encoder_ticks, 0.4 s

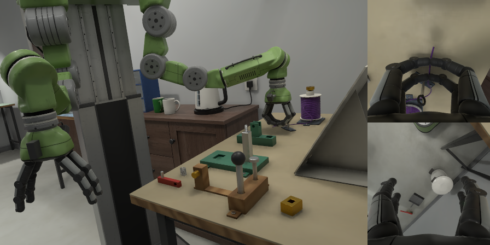R joints 17 -23 81 52 125 141 53, 461 -314 80, 0 0 -100, 57 82 0, 126, tips 18 -74 147, 18 74 147, -18 74 147, -18 -74 147. L joints 46 -15 71 47 48 -130 18, 377 495 32, 1 -2 -100, -96 -29 0, 0, tips 18 8 131, 18 -4 131, -18 -6 131, -18 7 131. Torso joints 691. Base. Camera 1053 -365 322, -82 52 -22, 55 82 -12
2245,1789,2966,2636,3474,3654,2646,126,18,-74,147,18,74,147,-18,74,147,-18,-74,147,2570,1877,2855,2585,2599,566,2258,0,18,8,131,18,-4,131,-18,-6,131,-18,7,131,691,0,0,2048

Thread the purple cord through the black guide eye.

2244,1791,2965,2635,3474,3653,2647,126,18,-74,147,18,74,147,-18,74,147,-18,-74,147,2624,1876,2964,2535,2715,425,2244,0,18,0,125,18,8,123,-18,6,123,-18,-5,123,691,0,0,2048
